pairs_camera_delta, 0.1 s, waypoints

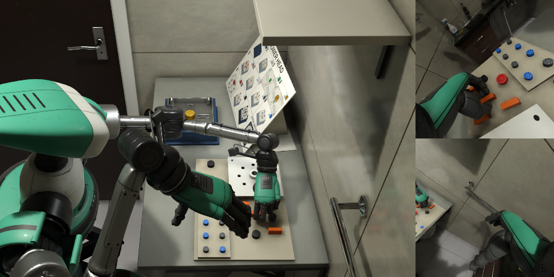R 3 147 817, -1 72 69, 100 0 2, 96, tips 15 -12 123, 21 106 124, 4 106 125, -13 107 122, -28 104 102. L 155 224 1396, -2 74 67, 4 -67 74, 21, tips 15 -30 124, 23 -66 125, 6 -66 125, -10 -40 65, -21 -39 59. Base. Camera 1154, 1 -72 -69

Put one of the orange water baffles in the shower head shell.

R: position x=+0 y=+0 z=+0 rotation rx=-0.1 ry=+0.1 rz=+0.0 | L: position x=+0 y=+1 z=+1 rotation rx=-0.1 ry=-0.3 rz=-0.1 grip=-2 thumb thumb_x=+0 thumb_y=+0 thumb_z=+0 index index_x=+0 index_y=+1 index_z=+0 middle middle_x=+0 middle_y=+2 middle_z=+0 ring ring_x=+1 ring_y=+0 ring_z=+0 little little_x=+0 little_y=-1 little_z=+1 | base forward=+0 left=+0 turn_left=+0.0
